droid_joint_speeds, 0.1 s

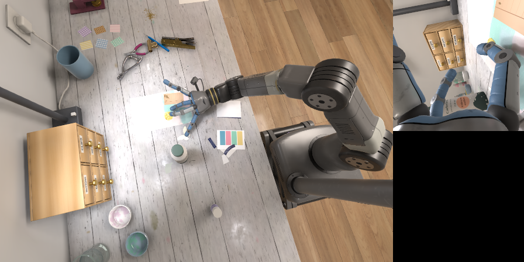R joints -46 49 96 120 61 84, 281 523 822, -11 98 -15, -79 -18 -58, 126, tips 0 -102 102, 44 0 123, 0 96 109, -14 0 123. Torso joints 33. Camera 61 505 1447, 21 -7 -97, -23 -97 2

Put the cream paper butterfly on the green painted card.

[0.01, -0.02, 0.05, 0.00, 0.02, -0.02, 0.00, 0.000, 0.000, 0.000, 0.000, 0.000, 0.000, 0.000, -0.019, 0.008, 0.000, 0.000, 0.000, 0.000]
